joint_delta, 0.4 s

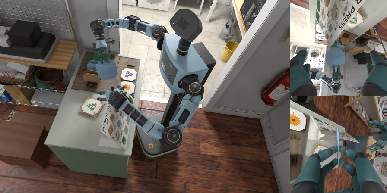R joints 54 65 -39 102 -63 87 132, 459 -216 1217, 0 69 -72, 15 71 68, 0, tips 19 -7 130, 19 6 131, -19 6 131, -19 -7 131. L joints 74 45 -64 102 -71 70 52, 477 37 1217, 0 -71 -71, 100 -1 0, 112, tips 19 79 123, 19 -79 122, -19 -80 123, -19 79 123. Torso joints 851. Base. Camera 583 676 2142, -26 -50 -83, -94 33 9

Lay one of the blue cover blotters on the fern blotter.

R563343435522393444590500t500511495i500481489m500481489r500520489 L500501500501500500500500t500500500i500500501r500500500 B500500500
